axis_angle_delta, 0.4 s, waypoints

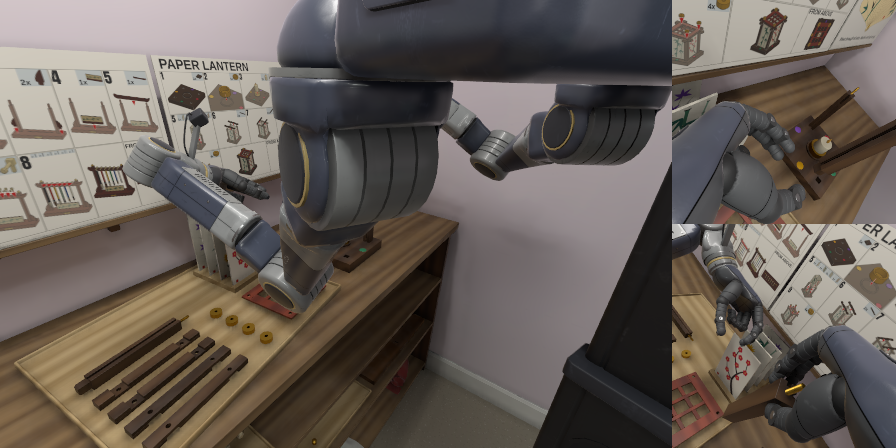R 546 -43 331, -3 31 -95, 52 82 25, 17, tips 15 29 124, 24 60 126, 6 61 125, -10 43 56, -22 42 51. L 545 123 249, -25 -85 -46, -96 16 21, 33, tips 15 -23 124, 24 -71 125, 7 -71 125, -10 -40 66, -22 -39 60. Base. Camera -128 366 498, 76 -50 -41, -54 -84 3

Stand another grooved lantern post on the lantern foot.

right position: -0.8 -4.1 -4.6; rotation: -0.45 0.10 -0.89 25.0; gripper: 0.2; thumb: 0.2 1.9 -0.6; index: -0.2 -1.1 -0.4; middle: -0.1 -0.8 -0.3; ring: 0.0 0.0 0.0; little: 0.0 0.0 0.0
left position: -4.0 12.7 -5.2; rotation: 0.83 -0.08 0.55 22.7; gripper: 3.3; thumb: 0.0 0.0 0.0; middle: 0.0 0.0 0.0; ring: 0.0 0.0 0.1; little: 0.0 0.0 0.0
base: 0.0 0.0 0.0
